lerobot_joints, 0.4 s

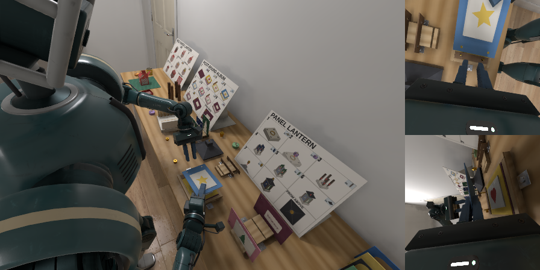R joints 3 33 -57 108 40 2 -116, 350 31 88, 54 83 -13, 2 -17 -99, 4. L joints 17 56 -36 120 -108 73 -40, 351 185 100, 4 -45 -89, -99 -12 1, 22. Torso joints 473. Base. Camera 164 -336 714, 31 69 -66, 93 -35 7
{"right_j1.pos": 3.3, "right_j2.pos": 33.5, "right_j3.pos": -57.2, "right_j4.pos": 107.6, "right_j5.pos": 39.9, "right_j6.pos": 2.0, "right_j7.pos": -115.5, "right_grip.pos": 4, "left_j1.pos": 16.8, "left_j2.pos": 56.0, "left_j3.pos": -36.3, "left_j4.pos": 120.2, "left_j5.pos": -107.8, "left_j6.pos": 73.1, "left_j7.pos": -40.4, "left_grip.pos": 20, "t1.pos": 473.0, "forward.pos": 0.0, "left.pos": 0.0, "turn_left.pos": 0.0}

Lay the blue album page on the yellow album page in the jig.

{"right_j1.pos": 4.7, "right_j2.pos": 33.5, "right_j3.pos": -59.2, "right_j4.pos": 105.3, "right_j5.pos": 39.8, "right_j6.pos": 4.2, "right_j7.pos": -114.8, "right_grip.pos": 0, "left_j1.pos": 16.7, "left_j2.pos": 55.9, "left_j3.pos": -36.6, "left_j4.pos": 120.3, "left_j5.pos": -108.7, "left_j6.pos": 73.1, "left_j7.pos": -39.9, "left_grip.pos": 20, "t1.pos": 473.0, "forward.pos": -0.2, "left.pos": 0.1, "turn_left.pos": 0.0}
